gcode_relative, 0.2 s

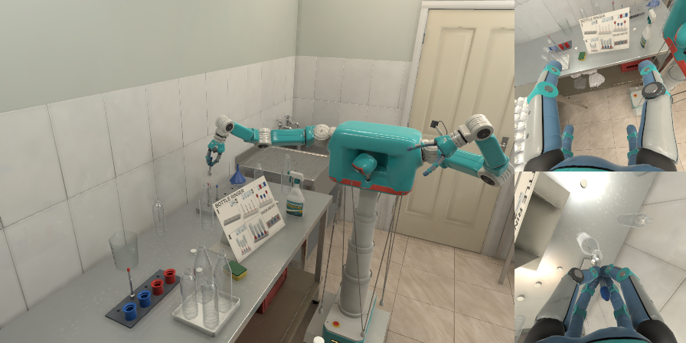R 465 -698 390, 15 -31 -94, -37 -90 23, 3, tips 0 -7 124, 8 0 123, 0 9 123, -10 0 123. L 455 227 578, 7 -74 -67, -86 -39 34, 126, tips 0 73 123, 73 0 123, 0 -73 123, -73 0 123. Base. Camera 1832 252 1041, -82 -42 -39, -46 89 1

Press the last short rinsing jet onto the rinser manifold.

T1 G91 G1 X0.0 Y0.0 Z0.0 A0.0 B0.0 C0.0 S0.0
T2 G91 G1 X-0.5 Y0.0 Z0.1
M100 (base) -43.1 0.0 0.0
